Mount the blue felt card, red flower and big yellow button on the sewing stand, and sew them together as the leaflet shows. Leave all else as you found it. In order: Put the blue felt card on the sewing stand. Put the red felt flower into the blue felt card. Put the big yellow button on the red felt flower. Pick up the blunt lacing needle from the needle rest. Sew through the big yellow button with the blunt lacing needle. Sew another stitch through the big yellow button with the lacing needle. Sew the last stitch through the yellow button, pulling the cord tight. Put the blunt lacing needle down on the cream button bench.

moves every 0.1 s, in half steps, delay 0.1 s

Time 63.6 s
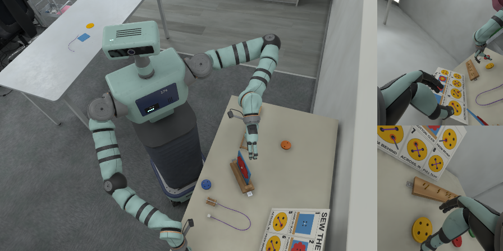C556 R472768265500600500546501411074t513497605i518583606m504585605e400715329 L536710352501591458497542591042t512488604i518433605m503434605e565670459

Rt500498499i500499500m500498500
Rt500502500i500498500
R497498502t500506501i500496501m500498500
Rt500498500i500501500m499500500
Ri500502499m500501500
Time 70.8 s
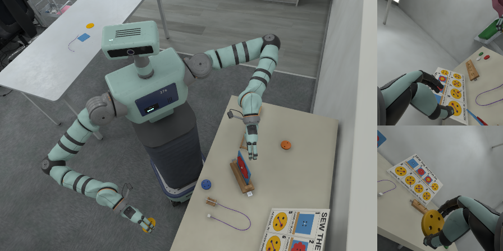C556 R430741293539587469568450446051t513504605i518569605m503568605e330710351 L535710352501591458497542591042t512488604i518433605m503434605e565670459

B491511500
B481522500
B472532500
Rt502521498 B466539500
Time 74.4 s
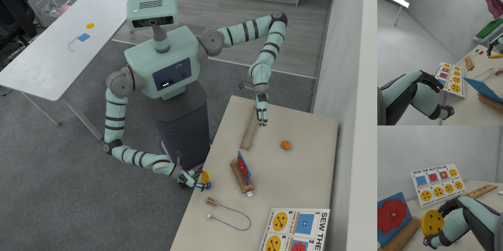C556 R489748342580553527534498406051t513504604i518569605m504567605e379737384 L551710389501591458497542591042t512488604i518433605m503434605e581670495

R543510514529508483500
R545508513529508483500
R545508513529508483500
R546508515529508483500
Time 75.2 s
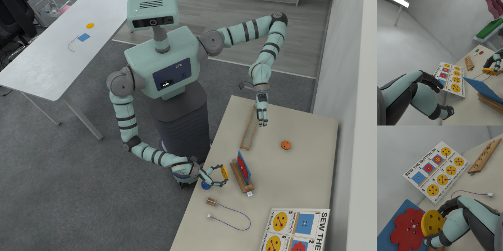C556 R510752348593516533527533410051t513504604i518569605m504567605e399747391 L551710389501591458497542591042t512488604i518433605m503434605e581670495

R541500514518506488500
R539500515517506489500
R536500514516504492500e534498504
R532498512514504493500e524492493
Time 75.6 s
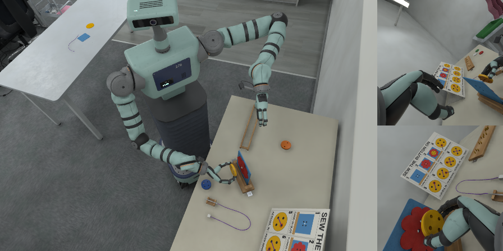C556 R520753351595503531527544414051t513504604i518569605m504567605e408749395 L551710389501591458497542591042t512488604i518433605m503434605e581670495

R520498508e513492491
R507496503503502498500e503494491
Re500496493
Rt499521498
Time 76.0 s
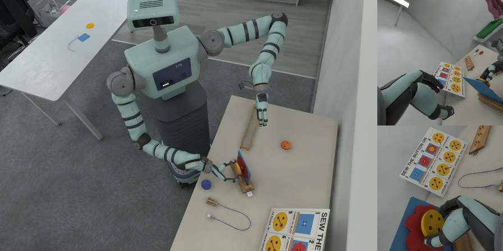C556 R524753352596498529527548416051t513504604i518569605m504567605e411748394 L551710389501591458497542591042t512488604i518433605m503434605e581670495

hold
hold
hold
R504498502498500501500t502520498
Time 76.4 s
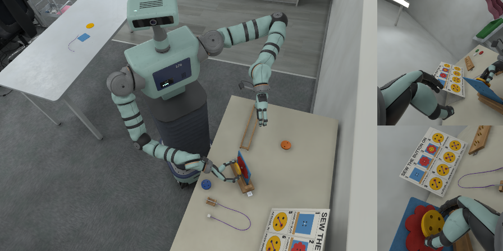C556 R524753352596498529526548416051t511504604i518569605m504568605e411747394 L551710389501591458497542591042t512488604i518433605m503434605e581670495

R509500503498502504500
R511500505
R509498506499500503500
R505496504499500503500
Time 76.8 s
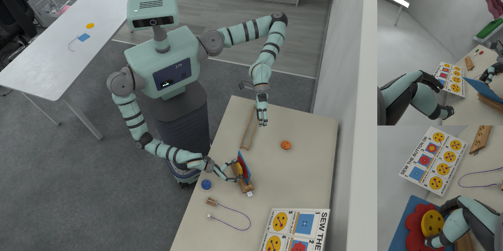C556 R526753353596501529525548416051t512504604i518569605m504568605e413748395 L551710389501591458497542591042t512488604i518433605m503434605e581670495

R504496502498500501500
R505496504498500501500
R505496504499500503500e506496494
R505496504e505492489
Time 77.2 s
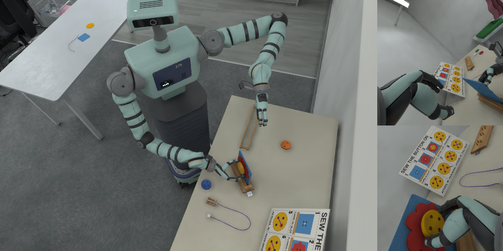C556 R528753353596502529524548415051t512504604i518569605m504568605e415748395 L551710389501591458497542591042t512488604i518433605m503434605e581670495

R506496506498500501500e506492491
R508496504
R508498504
Rt502521499m500492499
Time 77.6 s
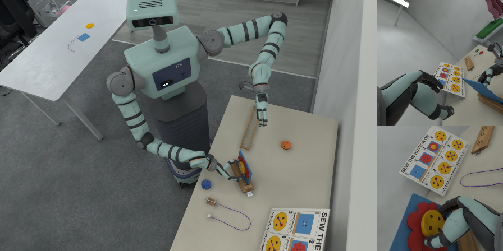C556 R529753353596503528524547415051t512504604i518568605m504567605e416746394 L550710389501591458497542591042t512488604i518433605m503434605e581670495

hold
hold
R502496503
R497496502
R493498500502500496500
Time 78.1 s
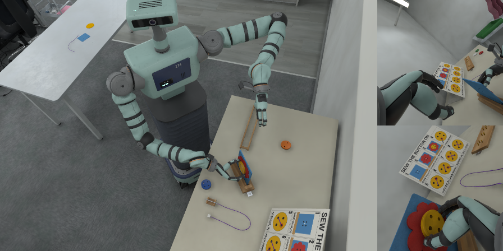C556 R529753353596503529524547415051t513504604i518568605m504567605e416746394 L550710389501591458497542591042t512488604i518433605m503434605e581670495

R488498501503500493500
R486498500502500492500
R487498499502500492500
R490498499503500493500
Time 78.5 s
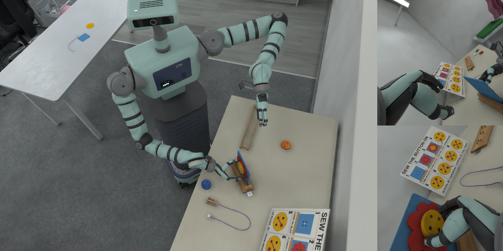C556 R527753353596498529526547416051t513504605i518568606m504567605e414747393 L551710389501591458497542591042t512488604i518433605m503434605e581670495

hold
hold
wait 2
Lt500502501i499497501m500504499
Lt500509501i498489501m501514491
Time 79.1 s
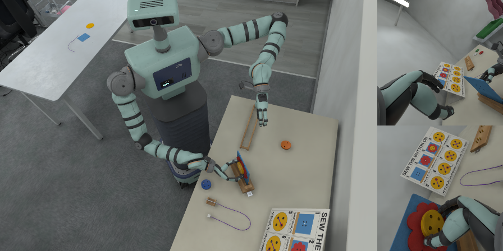C556 R527753353596496529527547416051t513504605i518569606m504567605e413747393 L551710389501591458497542591042t512488604i518433605m503434605e581670495

Lt501517500i497483500m501525476
Lt500519499i496483498m502524465
Lt500514498i497489497m501513471
Lm501504483
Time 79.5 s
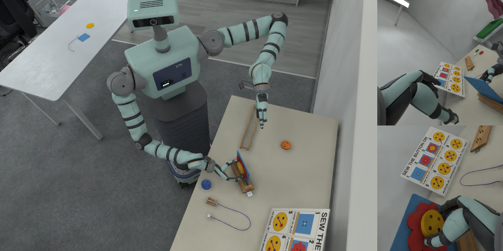C556 R527753353596496529527547416051t513504605i518569606m504567605e413747393 L551710389501591458497542591053t513503605i515416606m504459581e581670495

Lm500501493
Lm500501497
Rt501516500i500490499m500494499
Rt500505500i500497500m500498500 Lm500500499
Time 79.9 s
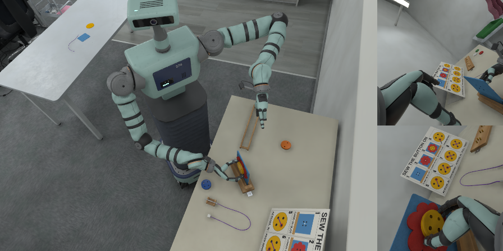C556 R527753353596496529527547416053t512503605i518569606m503568606e413747393 L551710389501591458497542591059t512511603i513414605m505463563e581670495

Rt500499500i500501500m500501500
Rt500499500i500501500m500501500
Rt500498500i500502500m500502500
Rt500498500i500502500m500502500
Rt500495500i500507500m500507500
Rt500494500i500509500m500511500
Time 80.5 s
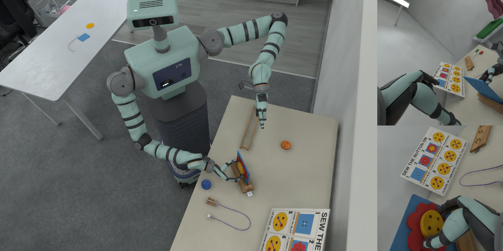C556 R527753353596496529527547416058t512501605i518572606m503571606e412747393 L551710389501591458497542591059t512511603i513414605m505463563e581670495

Rt500497500
Rt500501500
hold
R489498498
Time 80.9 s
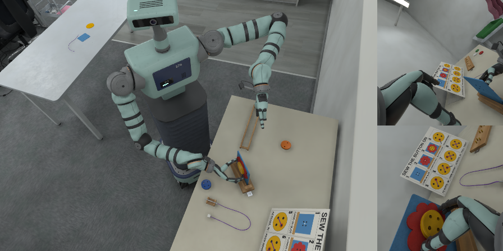C556 R527753353596496529527547416070t512497605i518580606m503581606e412747393 L551710389501591458497542591059t512511603i513414605m505463563e581670495

R479496495
R464494490
R449494486
R442490486498500501500
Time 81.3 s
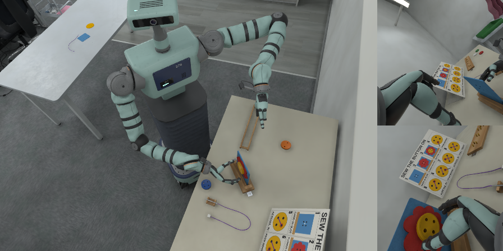C556 R521753351596496529527547416070t512498605i518580606m503581606e408747392 L551710389501591458497542591059t512511603i513414605m505463563e581670495

R441488487497498502500
R442484486492496506500
R445480486484496508500
R446476488477496513500
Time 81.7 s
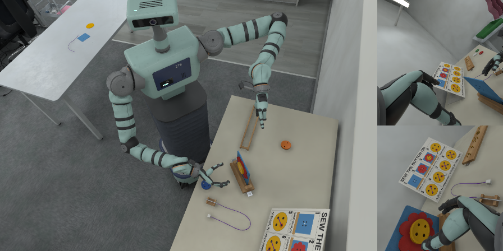C556 R509751347595502530526544414070t512498605i518580606m503581606e396745389 L551710389501591458497542591059t512511603i513414605m505463563e581670495

R444472489473494518500
R446470491472492519500
R447470490471492517500
R447470490471494517500
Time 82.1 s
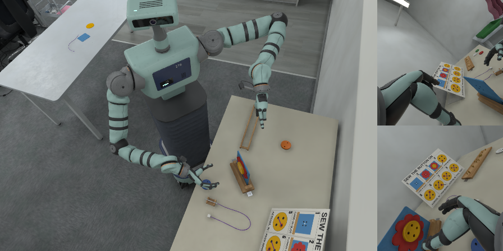C556 R497746345593521532525529408070t512498605i518580606m503581606e385740385 L551710389501591458497542591059t512511603i513414605m505463563e581670495

R448468491471494517500
R448470491471492517500e450452476
R448470491472492519500 L493496497
R447470492472494519500 L469496468504508499500
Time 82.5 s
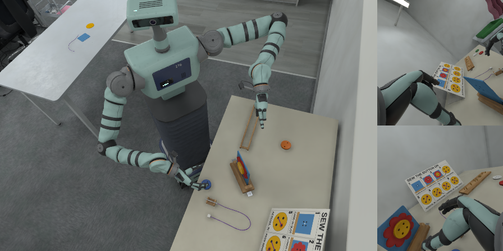C556 R485741342587540529527511404070t512498605i518580606m503581606e374732380 L550710389501591458497542591059t512511603i513414605m505463563e581670495

R447472492472494519500 L443496437508514497500
R447474490472492519500 L431498423509516499500
R449472489471492517500 L430498422509518499500
R448470491469494518500 L434500427508518497500
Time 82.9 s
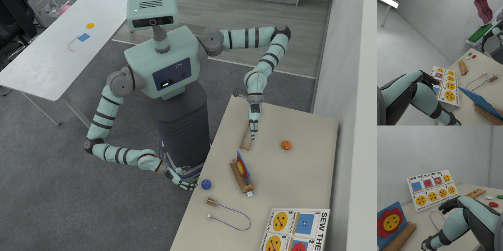C556 R473735339578558522531494405070t512498605i518580606m503581606e363721378 L539710375498593463507537593059t512511603i513414605m505463562e582675478

R448470494470494520500 L436504434506516498500t500498501i500498500
R449470496472492519500 L442514443506512498500
R449470496472492519500 L451522449504510499500i500502501
R451472495472494519500 L459532453503510498500t500497501i500504501
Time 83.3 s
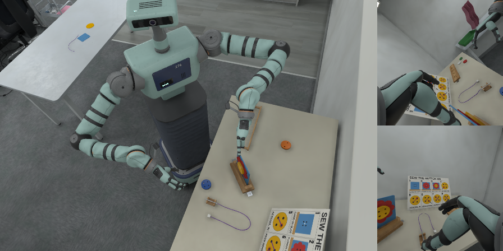C556 R461730337568573510538477410070t512498605i518580606m503581606e354710379 L525713360495595470518531593058t512509604i513413605m505463562e577678457

R451472495472494519500 L462538458502508499500t500493502i500509502m500500499e472522444
R449472493470494520500 L465544463503506501500t500496501i500503500m501500500
R449472493469494518500 L469546465502506499500i500501500m501500500
R451472495471492517500 L470546467502504499500t500495501i500504501m500500499
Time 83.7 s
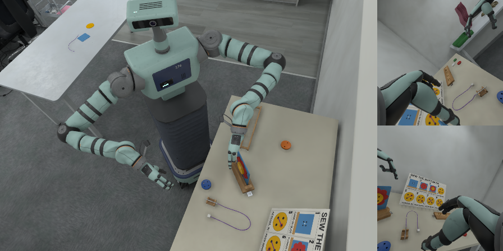C556 R450725334556583495546464419070t512498605i518580606m503581606e346698382 L517723350494596473524527593049t513504605i513420606m506463562e571683444

R452472496472492519500 L469550468502504499500t500499499i500503495m499500500
R449472496472494519500 L469550468500506500500t500496496i500502495
R448474494470494520500 L470550467501506502500t500494490i500500493m500500501
R451474495470494520500 L470550467503504501500i500502494
